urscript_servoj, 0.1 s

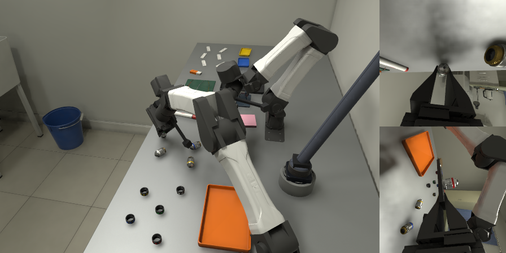R joints 21 -30 164 -23 38 67, 224 -68 137, 26 94 -22, -5 24 97, 7. L joints 49 53 56 31 93 5, 463 -150 20, 46 -44 -77, 67 74 -2, 23. Camera 153 681 687, 19 -79 -59, -98 -22 -3
servoj([0.3605, -0.5295, 2.8687, -0.4023, 0.6599, 1.1669]) # right
rq_move(230) # right
servoj([0.8491, 0.9318, 0.9801, 0.5417, 1.6270, 0.0938]) # left
rq_move(178) # left

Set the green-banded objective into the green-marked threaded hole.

servoj([0.3605, -0.5297, 2.8671, -0.3965, 0.6599, 1.1669]) # right
rq_move(255) # right
servoj([0.8450, 0.9056, 0.9693, 0.6139, 1.6016, 0.0879]) # left
rq_move(212) # left
